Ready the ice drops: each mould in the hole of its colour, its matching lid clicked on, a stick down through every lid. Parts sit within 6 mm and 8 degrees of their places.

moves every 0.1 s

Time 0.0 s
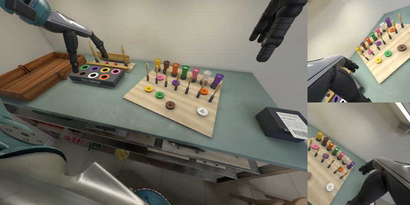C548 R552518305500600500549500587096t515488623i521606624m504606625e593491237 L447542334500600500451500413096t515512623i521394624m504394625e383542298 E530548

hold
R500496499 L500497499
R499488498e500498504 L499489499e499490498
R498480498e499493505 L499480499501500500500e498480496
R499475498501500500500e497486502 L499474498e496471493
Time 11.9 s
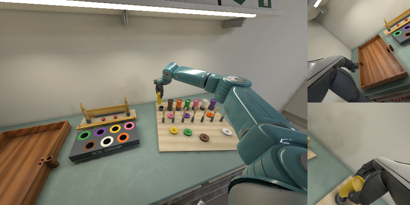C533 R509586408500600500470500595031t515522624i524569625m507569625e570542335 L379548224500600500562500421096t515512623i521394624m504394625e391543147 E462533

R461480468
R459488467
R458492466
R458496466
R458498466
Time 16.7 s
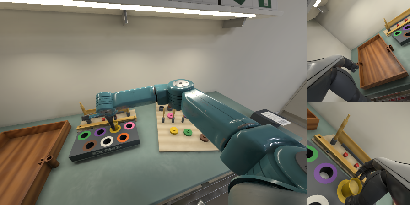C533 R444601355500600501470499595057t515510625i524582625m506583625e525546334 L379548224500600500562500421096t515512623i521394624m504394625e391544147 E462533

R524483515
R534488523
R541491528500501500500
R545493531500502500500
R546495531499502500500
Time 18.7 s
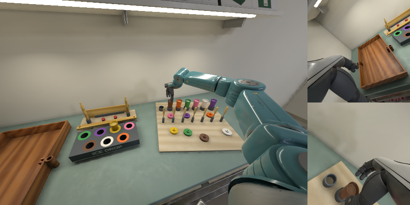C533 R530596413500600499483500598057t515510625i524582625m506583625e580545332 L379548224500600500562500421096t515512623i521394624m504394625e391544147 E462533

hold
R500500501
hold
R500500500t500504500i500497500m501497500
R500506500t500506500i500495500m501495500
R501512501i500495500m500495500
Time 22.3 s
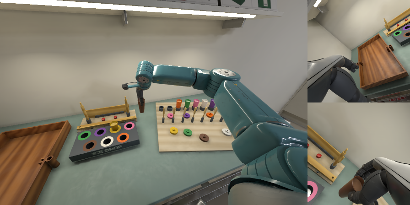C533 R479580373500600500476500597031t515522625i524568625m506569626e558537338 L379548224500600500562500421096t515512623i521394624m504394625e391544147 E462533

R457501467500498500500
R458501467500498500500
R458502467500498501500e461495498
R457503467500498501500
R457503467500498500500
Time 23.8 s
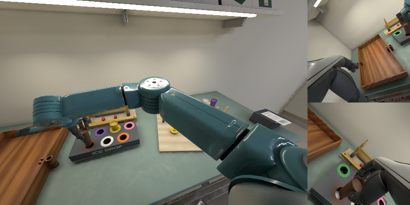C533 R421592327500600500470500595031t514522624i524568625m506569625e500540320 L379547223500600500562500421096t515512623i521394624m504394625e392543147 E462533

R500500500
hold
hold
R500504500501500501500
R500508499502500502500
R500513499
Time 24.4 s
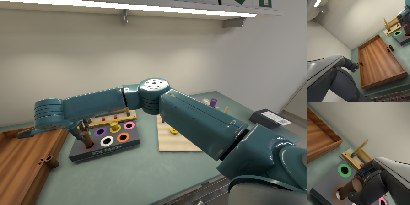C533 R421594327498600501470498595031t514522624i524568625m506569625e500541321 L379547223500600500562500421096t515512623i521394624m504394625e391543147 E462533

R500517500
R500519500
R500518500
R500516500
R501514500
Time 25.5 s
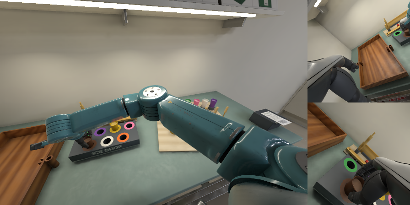C533 R421606327498600502470498595031t514522624i524568625m506569625e500547320 L379547223500600500562500421096t515512623i521394624m504394625e391543147 E462533

R500498500t500500501i500500501m500500501
Rt500499500i500501500m500501500
Rt500499500i500502500m500502500
Rt500499499i500502499m500502499
Rt500498500i500503500m500503500
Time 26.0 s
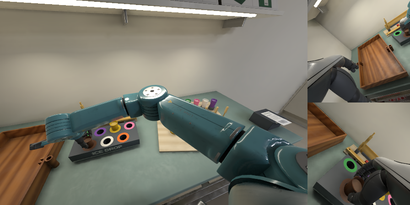C533 R421605327498600502470498595036t514520624i524571625m506572625e500547320 L379547223500600500562500421096t515512623i521394624m504394625e391543147 E462533

Rt500493500i500509500m500508500
Rt501491500i500512500m500511500
Rt501493500
hold
hold
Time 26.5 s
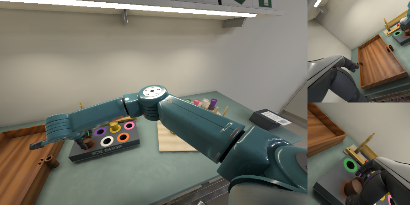C533 R421605327498600502470498595057t515511624i524583625m506583625e500547320 L379547223500600500562500421096t515512623i521394624m504394625e391543147 E462533

R501487500
R503476503
R511475512
R521481523
R530487533500501500500
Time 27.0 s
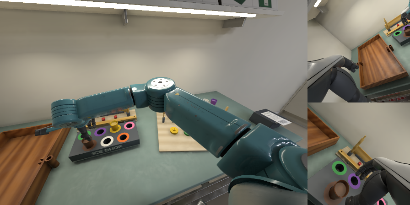C533 R427595334498600502470498595057t515511624i524583625m506583625e505541325 L379547223500600500562500421096t515512623i521394624m504394625e391543147 E462533

R536492538500502500500
R538495541500502499500
R538496541500502499500
R538498541499503500500
R539499541499503500500
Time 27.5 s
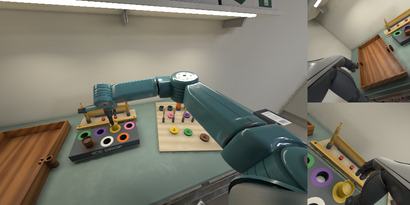C533 R447593355498600501474498597057t515511624i524583625m506583625e526539335 L379547223500600500562500421096t515512623i521394624m504394625e391543147 E462533

R539499540500503499500
R540499539500504499500
R541499538500504500500
R543500537500504500500
R544499535500503500500
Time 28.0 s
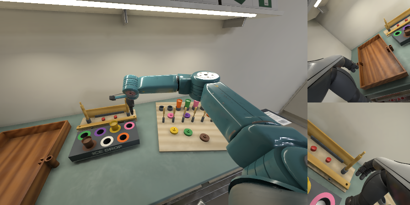C533 R467593374499600501480499598057t515511624i524583625m506583625e545540338 L379547223500600500562500421096t515512623i521394624m504394625e391543147 E462533

R545499533500503500500
R546499531500504499500
R547500529500504499500
R548499528500504500500
R550499527500504500500
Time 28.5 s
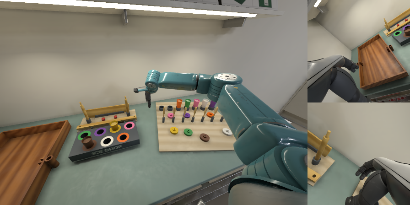C533 R494592392499600501487499599057t515511624i524583625m506583625e564541337 L379547223500600500562500421096t515512623i521394624m504394625e391543147 E462533

R551499525500504500500
R551500523500503500500
R551500521500503499500
R552500521499503499500
R552500521500503500500
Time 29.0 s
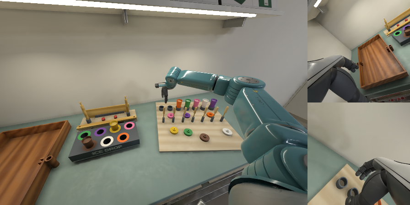C533 R519592403500600500492500600057t515511624i524583625m506583625e579543332 L379547223500600500562500421096t515512623i521394624m504394625e391543147 E462533

R553502520500503500500
R552504520e518499490
R548505519500501500500
R539508515
R528512510
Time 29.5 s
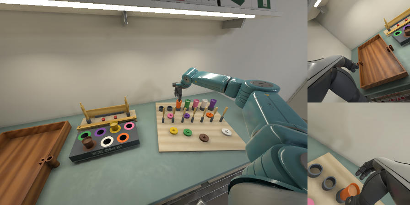C533 R545596413500600500495500600057t515511624i524583625m506583625e587544328 L379548224500600500562500421096t515512623i521394624m504394625e391544147 E462533

R514508506
hold
R500500500
hold
R500502500t500504500i500497500m500497500
R500506500t500506500i500495500m500495500
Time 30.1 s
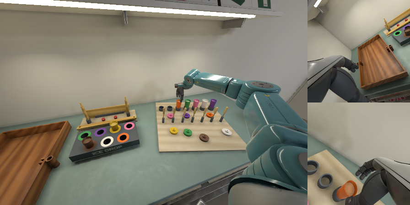C533 R548597414500600500495500600057t515511624i524583625m506583625e588545328 L379548224500600500562500421096t515512623i521394624m504394625e391544147 E462533

R500512500t500506500i500495500m500495500
R500515501t500504500i500495500m500495500
R500515500t500504500i500495500m500495500
R500513500t500504500i500495500m500495500
R500511500t500504500i500495500m500495500
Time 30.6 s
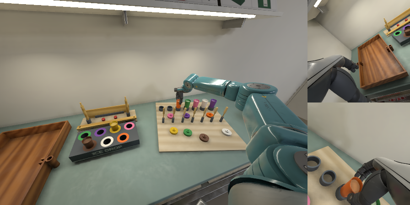C533 R548604414500600500495500600040t515519624i524574625m506574625e587547328 L379548224500600500562500421096t515512623i521394624m504394625e391544147 E462533

R500506500t500504500i500495500m500495500
Rt500504500i500495500m500495500
R500500500t500499500i500495500m500495500
Rt500503499i499499499m500499499
Rt501509498i499498499m500498498
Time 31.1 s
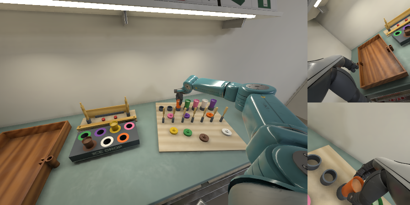C533 R548606414500600500495500600034t515519625i524569625m506569625e587547328 L379548224500600500562500421096t515512623i521394624m504394625e391544147 E462533

Rt501515497i499496499m500496498
Ri499494499
Rm500494499
Ri499493499
Rm500494498
R500498500
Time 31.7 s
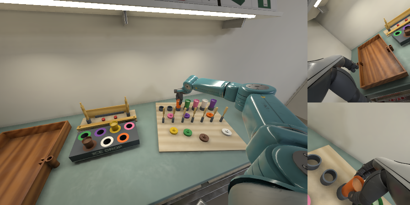C533 R548606414500600500495500600032t515523624i524570625m506569625e587547328 L379548224500600500562500421096t515512623i521394624m504394625e391544147 E462533

R500489500
R500478500
R497470498
R493466494
R484465486
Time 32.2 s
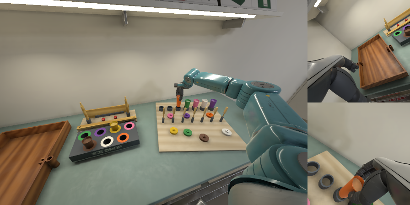C533 R546594413500600500495500600032t515522624i524569626m506569625e588545328 L379548224500600500562500421096t515512623i521394624m504394625e391544147 E462533

R474468478500499499500
R465474471500497499500
R461481468499497500500
R460487466499497500500
R459492466499496500500e492493505
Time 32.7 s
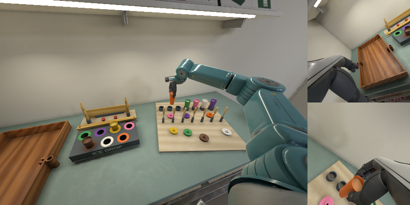C533 R531582400500600500492500600032t515522624i524569626m506569625e588542328 L379548224500600500562500421096t515512623i521394624m504394625e391544147 E462533

R458495465499496500500
R458496465500496500500
R458498465500495501500
R458499465499495501500
R458500465499495500500
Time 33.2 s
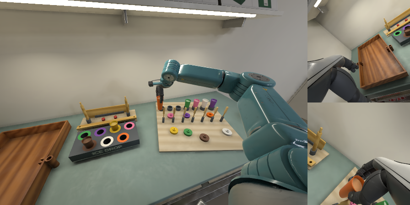C533 R507580379500600500483500599032t515522624i524569626m506569625e581539331 L379548224500600500562500421096t515512623i521394624m504394625e391543147 E462533

R458501466499496500500
R459502465500496500500e470494510
R459503465500496500500e469493509
R459504465499495500500e466494508
R459505465499496500500e463496507
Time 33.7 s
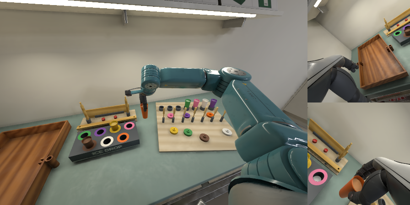C533 R485581361500600500476500597032t515522624i524569626m506569625e565536336 L379548224500600500562500421096t515512623i521394624m504394625e391543147 E462533

R459507466500496500500e461498506
R459508466500497500500e459500504
R460512467500497500500e456501501
R463515469500498501500
R472520477
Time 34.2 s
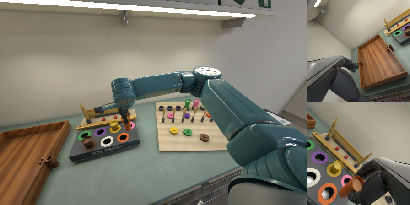C533 R466586345501600500471500596032t515522624i524569626m506569625e542536338 L379548224500600500562500421096t515512623i521394624m504394625e391544147 E462533

R483521485
R492513493
hold
hold
hold
hold
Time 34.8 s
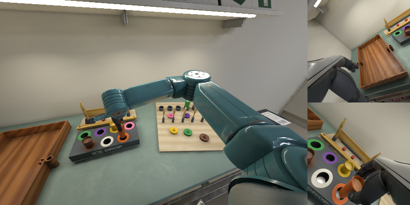C533 R459592339500600500470500595032t515522624i524569626m506569625e537539337 L379548224500600500562500421096t515512623i521394624m504394625e391544147 E462533

hold
R501500501
hold
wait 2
R500504500500500501500
R500508500501500502500
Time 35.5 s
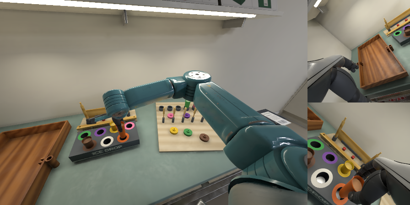C533 R459594339499600500470499595032t515522624i524569626m506569625e537539337 L379548224500600500562500421096t515512623i521394624m504394625e391544147 E462533

R500513500501500502500
R500517500
R500519500
R500518500
R500516500
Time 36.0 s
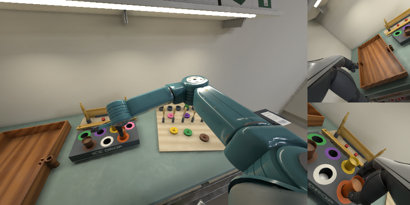C533 R459602339497600501470498595032t515522624i524569626m506569625e537544338 L379548224500600500562500421096t515512623i521394624m504394625e391544147 E462533

R500513500
R500510499
R500506500
Rt499512498m500495499
hold
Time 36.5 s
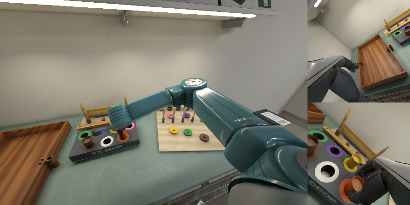C533 R459606339497600501470498595032t515522624i524569626m506569625e537546338 L379548224500600500562500421096t515512623i521394624m504394625e391544147 E462533

hold
R500500500t501506499i500497499m500497499
R500499500t501500500i500499500m500499500
Rt501499500i500501500m500501500
R500499500t500499500i500502500m500502500
Rt500498500i500503500m500502500
Rt500497500i500503500m500503500
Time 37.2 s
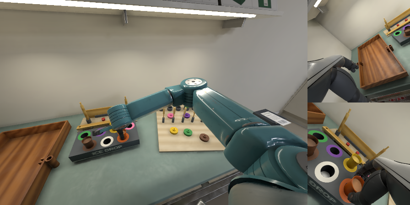C533 R459606339497600501470498595036t515520624i524571626m506571625e537546338 L379548224500600500562500421096t515512623i521394624m504394625e391544147 E462533

Rt500492500i500509500m500509500
Rt501491500i500510500m500511500
Rt501494500
hold
Rt500499500
